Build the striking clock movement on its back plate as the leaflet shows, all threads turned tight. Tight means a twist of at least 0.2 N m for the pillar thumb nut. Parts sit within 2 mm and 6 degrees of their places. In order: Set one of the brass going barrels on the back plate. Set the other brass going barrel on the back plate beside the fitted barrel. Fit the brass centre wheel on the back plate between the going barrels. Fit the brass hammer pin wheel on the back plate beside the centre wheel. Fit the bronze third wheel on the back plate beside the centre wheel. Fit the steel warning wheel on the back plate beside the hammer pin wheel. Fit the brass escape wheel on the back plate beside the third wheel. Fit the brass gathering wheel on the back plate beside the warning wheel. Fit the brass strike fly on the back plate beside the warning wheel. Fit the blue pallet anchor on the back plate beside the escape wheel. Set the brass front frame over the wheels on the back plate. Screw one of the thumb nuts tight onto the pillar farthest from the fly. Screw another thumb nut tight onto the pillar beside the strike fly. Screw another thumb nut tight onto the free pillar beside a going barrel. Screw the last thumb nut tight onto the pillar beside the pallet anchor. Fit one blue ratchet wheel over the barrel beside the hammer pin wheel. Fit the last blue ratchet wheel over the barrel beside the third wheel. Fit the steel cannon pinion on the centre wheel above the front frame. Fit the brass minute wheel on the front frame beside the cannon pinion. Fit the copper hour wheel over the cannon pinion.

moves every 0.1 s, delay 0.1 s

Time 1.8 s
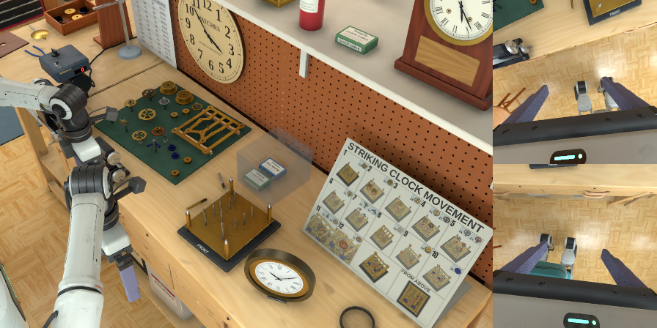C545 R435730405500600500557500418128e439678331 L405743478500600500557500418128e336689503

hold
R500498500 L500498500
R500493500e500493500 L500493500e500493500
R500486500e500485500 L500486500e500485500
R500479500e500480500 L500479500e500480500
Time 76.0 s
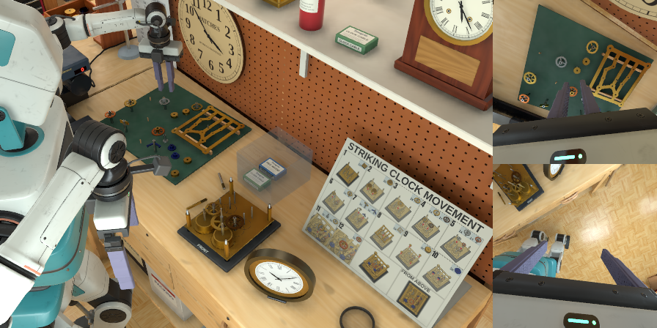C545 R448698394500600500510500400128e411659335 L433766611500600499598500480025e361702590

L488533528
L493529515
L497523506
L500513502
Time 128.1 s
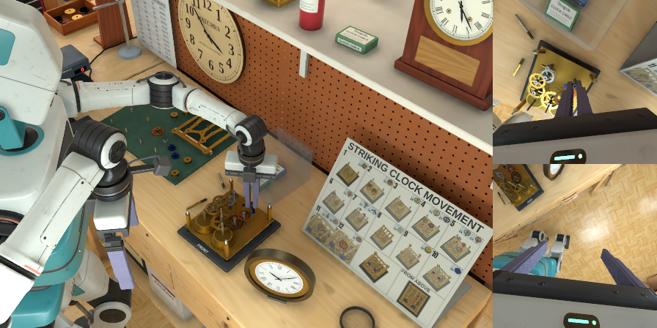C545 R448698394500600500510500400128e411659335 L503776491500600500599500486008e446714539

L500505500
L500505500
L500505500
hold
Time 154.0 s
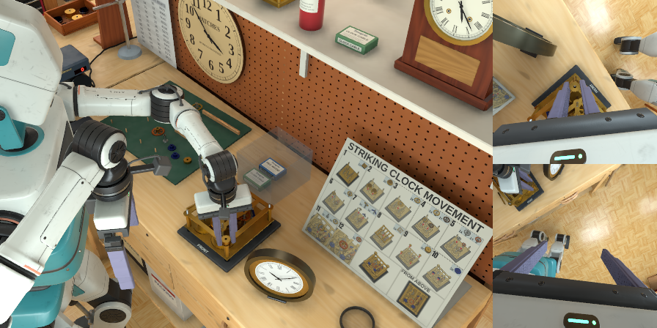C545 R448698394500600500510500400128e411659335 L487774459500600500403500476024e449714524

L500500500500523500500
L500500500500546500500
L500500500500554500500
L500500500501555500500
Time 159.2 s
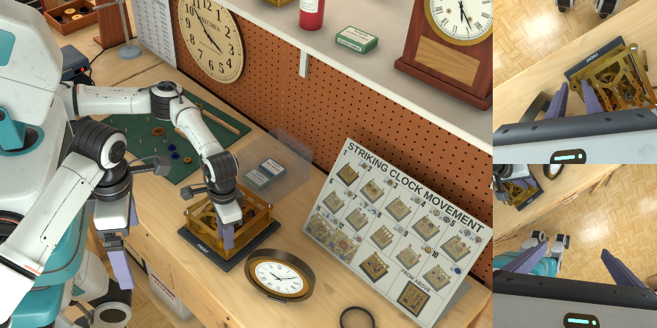C545 R448698394500600500510500400128e411659335 L487775459500600500454500589032e449711524

L500500500500444500500
L500500500500444500486
L500500500500445500500
L500500500500449500500
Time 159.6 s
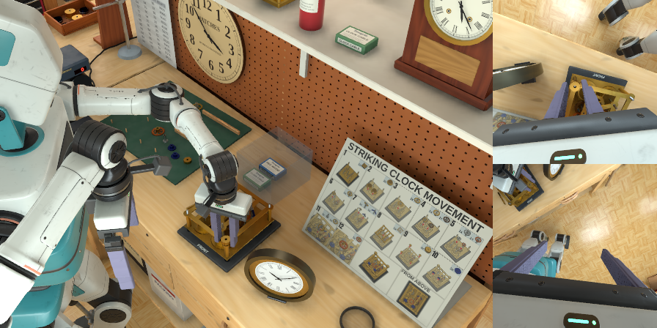C545 R448698394500600500510500400128e411659335 L487775459500600500403500525032e449713524

L499500500500468500500
L499500500500488500500
L500500500
hold
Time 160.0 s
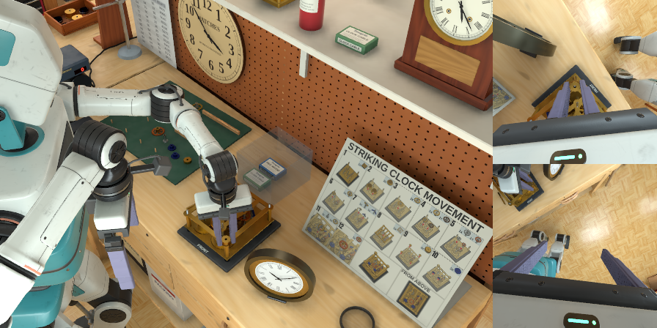C545 R448698394500600500510500400128e411659335 L487775459500600500403500476024e449714524

L500500500500501500492
hold
hold
L500500500500523500500
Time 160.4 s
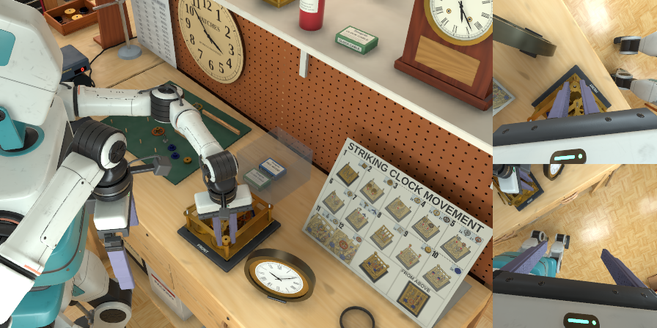C545 R448698394500600500510500400128e411659335 L487775459500600500403500477024e449714524

L500500500500546500500
L500500500500555500500
L500500500500555500500
L500500500500555500500
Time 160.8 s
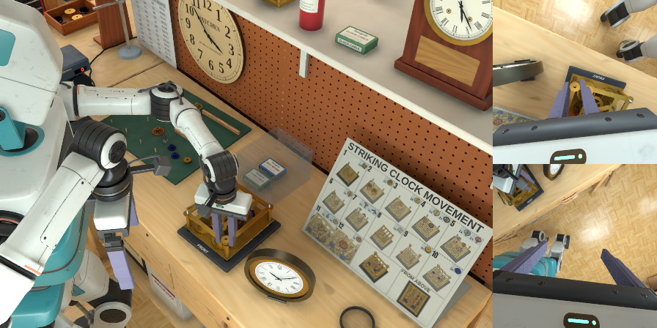C545 R448698394500600500510500400128e411659335 L487775459500600500408500540024e449712524

L500500500500555500500
L500500500500556500500
L500500500500556500500
L500501500500555500500
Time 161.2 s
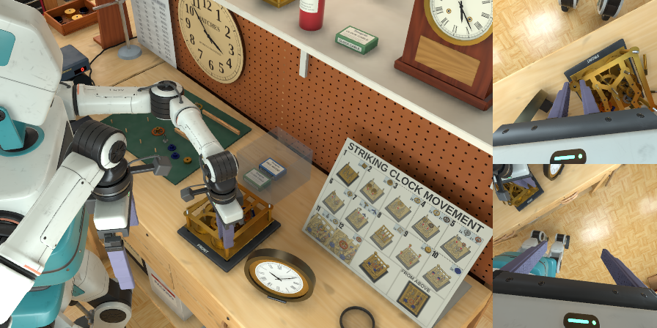C545 R448698394500600500510500400128e411659335 L487775459500600500468500595024e449711524

L500501500500555500500
L500501500500555500500
L500501500500556500500
L500501500500556500500
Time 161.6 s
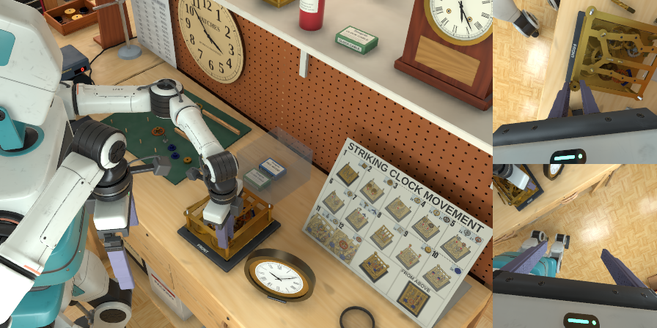C545 R448698394500600500510500400128e411659335 L487775459500600500548500588024e450710524

L500501500500555500500
L500501500500555500500
L500501500500556500500
L500501500500556500500
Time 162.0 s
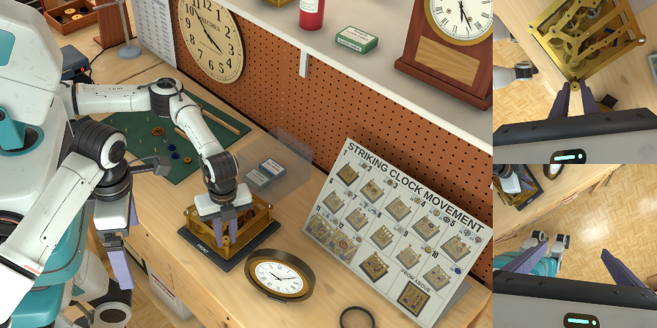C545 R448698394500600500510500400128e411659335 L487775459500600500597500523024e450709524

L500501500500555500500
L500501500500555500500
L500501500500555500500
L500501500500556500500
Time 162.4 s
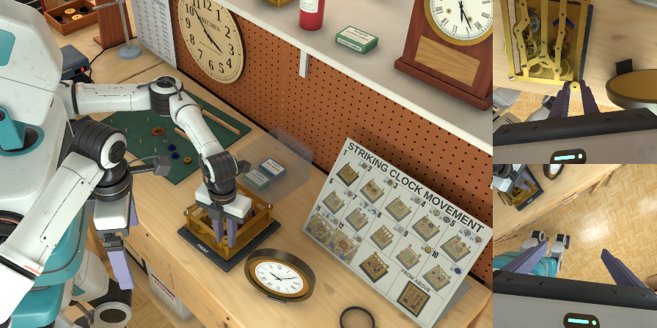C545 R448698394500600500510500400128e411659335 L487775459500600500583500444024e450708524

L500501500500556500500
L500501500500555500500
L500501500500555500500
L500501500500556500500
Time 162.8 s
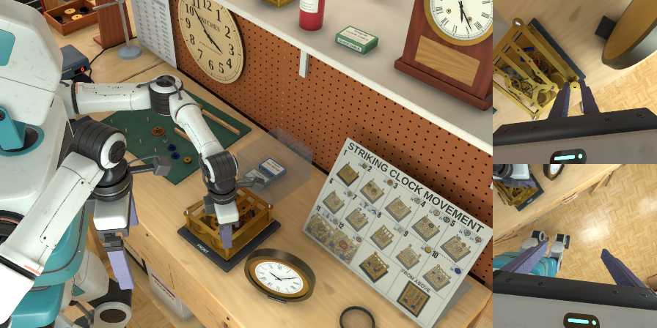C545 R448698394500600500510500400128e411659335 L487775459500600500514500401024e450707524

L500501500500556500510
L500501500500555500508
L500501500500547500500
L500501500500509500500
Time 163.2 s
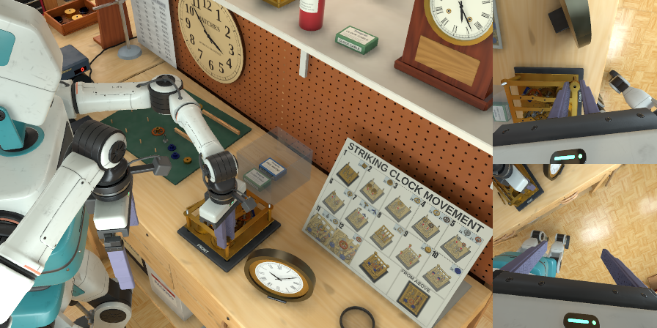C545 R448698394500600500510500400128e411659335 L487775459500600500437500422024e450707524

L500501500500468500500
L500500500500448500500
L500499500500445500500
L500499500500445500500
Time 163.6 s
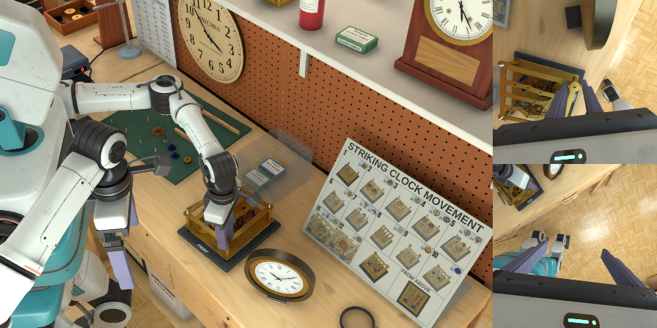C545 R448698394500600500510500400128e411659335 L487775459500600500477500403032e450707524

L500500500500445500500
L500500500500444500500
L500500500500444500500
L500500500500445500500
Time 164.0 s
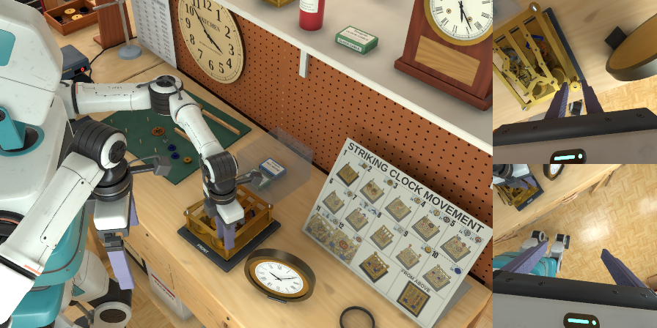C545 R448698394500600500510500400128e411659335 L487775459500600500557500418032e450707524

L500500499500445500500e500504499
L500500499500445500500
L500500500500445500500
L500500500500444500500
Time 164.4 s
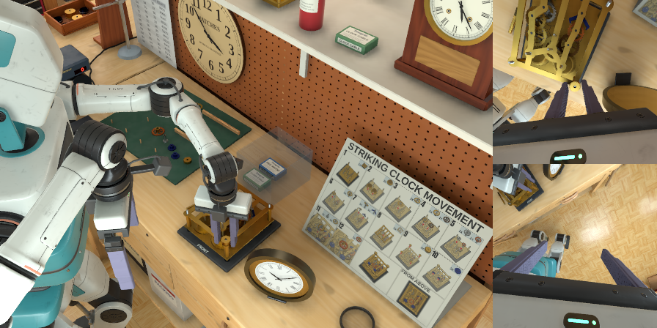C545 R448698394500600500510500400128e411660335 L487775459500600500599500486032e450708524

L500500500500444500500
L500500500500445500500
L500500500500445499500
L500500500500445499500
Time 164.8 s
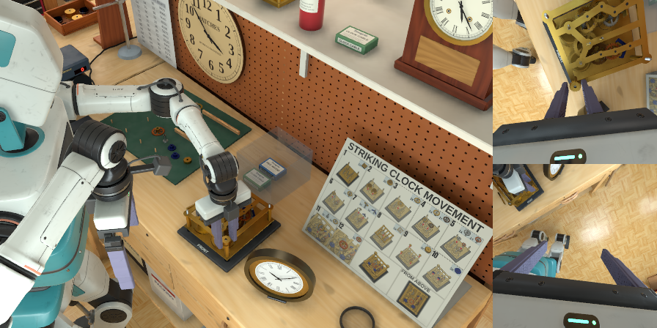C545 R448698394500600500510500400128e411660335 L487775459500600500577500564032e450709524

L500500500500445500500
L500500500500444500500
L500500500500444500500e500506498
L500500500500445500500
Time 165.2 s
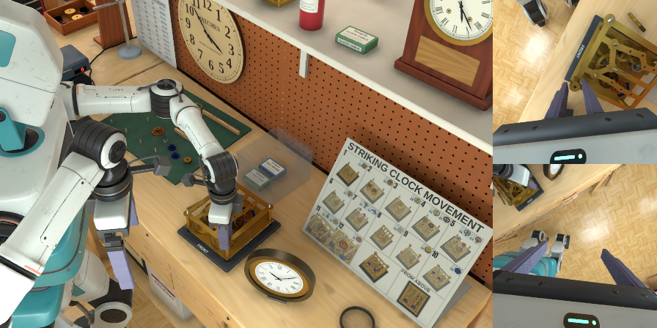C545 R448698394500600500510500400128e411660335 L487775459500600500504500600032e450710524

L500501500500445500500
L500500500500445500500
L500500500500445500500
L500500500500444500500
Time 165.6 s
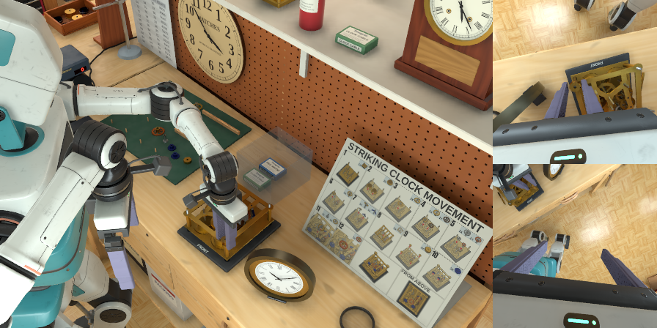C545 R448698394500600500510500400128e411659335 L487775459500600500429500570032e449712524

L500500500500444500486
L500500500500445500500
L500500500500449500500
L500500500500468500500
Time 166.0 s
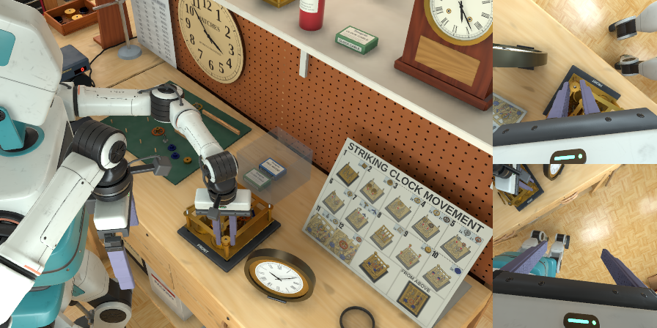C545 R448698394500600500510500400128e411659335 L487775459500600500400500495024e449713524

L500500500500488500500
hold
L500500500500500500490
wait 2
L500500500500524500500
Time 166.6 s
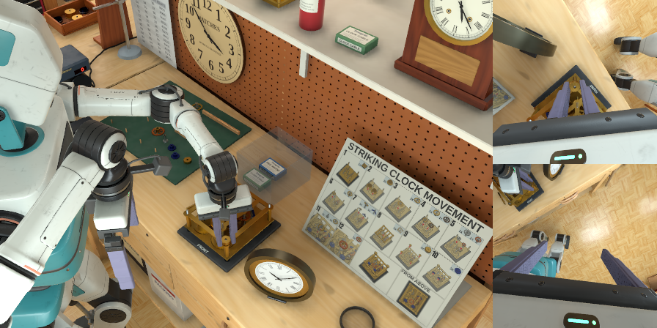C545 R448698394500600500510500400128e411659335 L487775459500600500403500476024e449714524

L500500500501547500500
L500500500501555500500
L500500500500555500500
L500500500500555500500
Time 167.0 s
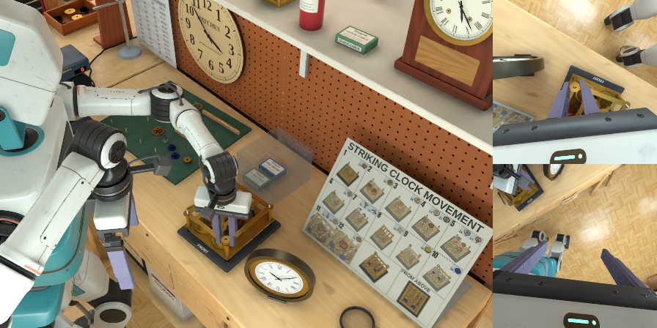C545 R448698394500600500510500400128e411659335 L487775459500600500405500530024e449713524

L500500500500555500500
L500500500500556500500
L500500500500556500500
L500500500500555501500
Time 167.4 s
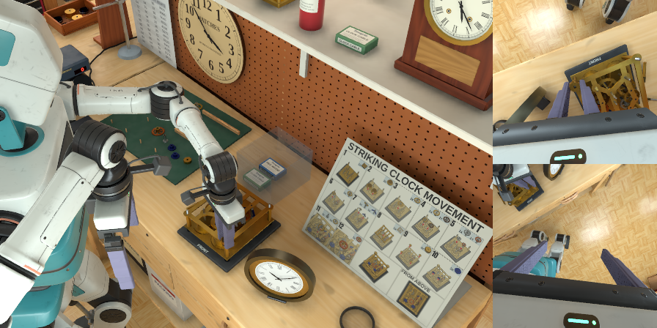C545 R448698394500600500510500400128e411659335 L487775459500600500458500591024e449711524

L500500500500555501500
L500500500500555500500
L500500500500556500500
L500500500500556500500
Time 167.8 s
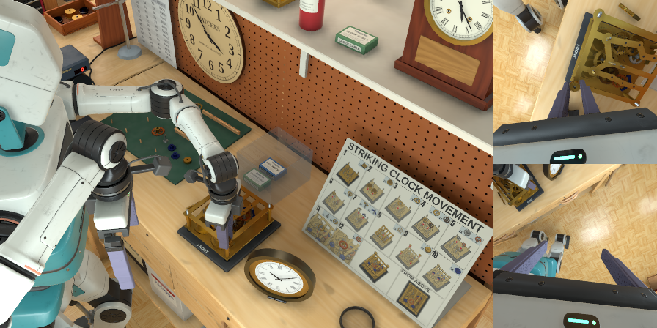C545 R448698394500600500510500400128e411659335 L487775459500600500539500592024e450710524

L500500500500555500500
L500501500500555500500
L500501500500556500500
L500501500500556500500
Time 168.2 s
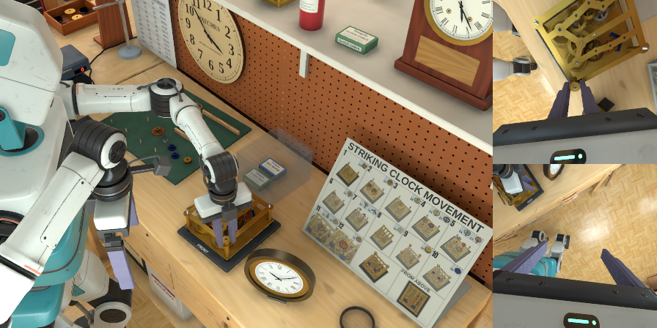C545 R448698394500600500510500400128e411659335 L487775459500600500594500533024e450709524

L500501500500555500500
L500501500500555500500
L500501500500555500500
L500501500500556500500
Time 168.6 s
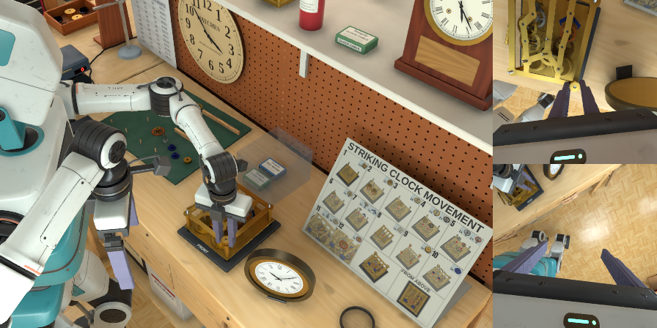C545 R448698394500600500510500400128e411659335 L487775459500600500588500453024e450708524

L500501500500556500500
L500501500500555500500
L500501500500555500500
L500501500500555500500
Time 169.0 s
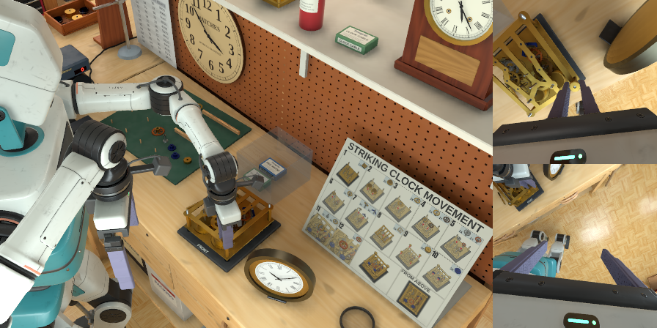C545 R448698394500600500510500400128e411659335 L487775459500600500524500403024e450707524

L500501500500556500510
L500501500500556500508
L500501500500548500500
L500501500500509500500
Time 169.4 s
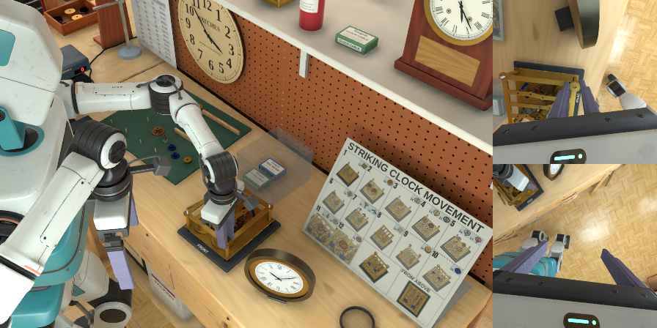C545 R448698394500600500510500400128e411659335 L487775459500600500444500417024e450707524

L500500500500468500500
L500499500500448500500
L500499500500444500500
L500500500500444500500
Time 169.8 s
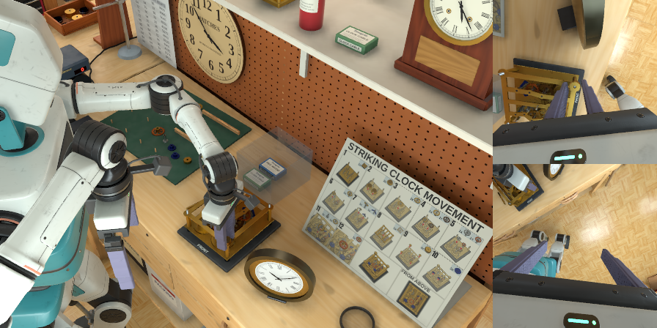C545 R448698394500600500510500400128e411659335 L487775459500600500467500406032e450707524

L500500500500445500500
L500500500500445500500
L500500500500445500500
L500500500500444500500
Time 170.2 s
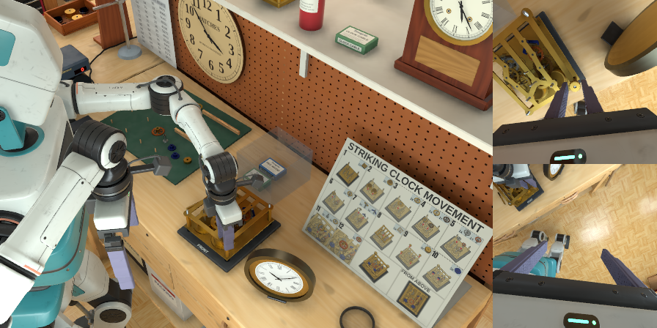C545 R448698394500600500510500400128e411659335 L487775459500600500548500412032e450707524

L500500500500444500500
L500500500500445500500e500505499
L500500500500445500500
L500500500500445500500
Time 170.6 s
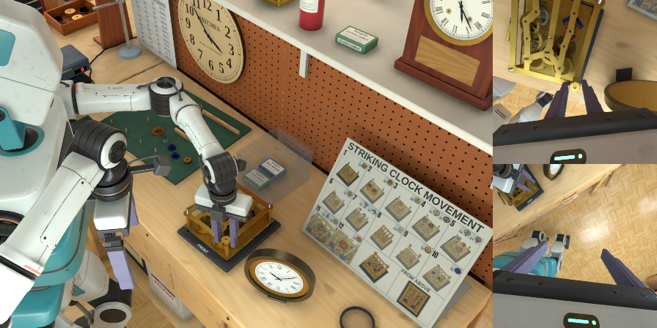C545 R448698394500600500510500400128e411659335 L487775459500600500597500476032e450708524

L500500500500445499500
L500500500500444499500
L500500500500444500500
L500500500500445500500
